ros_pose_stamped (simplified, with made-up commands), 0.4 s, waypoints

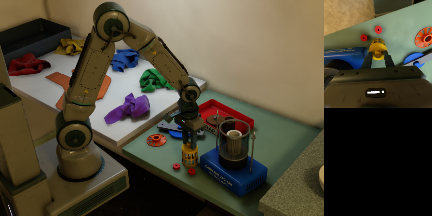R 408 -194 872, 0 -1 -100, 6 100 -1, 33. Base. Camera -426 -1059 1792, 54 65 -54, 75 -66 -5
pose: {position: {x: 0.4081, y: -0.1936, z: 0.8724}, orientation: {x: 0.032, y: 0.999, z: -0.003, w: 0.002}}
gripper: {position: 0.0333}
base: {forward: 0.0000, left: 0.0000, turn_left: 0.000}

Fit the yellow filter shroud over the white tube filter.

pose: {position: {x: 0.4080, y: -0.1939, z: 0.8706}, orientation: {x: 0.031, y: 1.000, z: -0.003, w: -0.001}}
gripper: {position: 0.0143}
base: {forward: -0.0003, left: 0.0000, turn_left: 0.001}
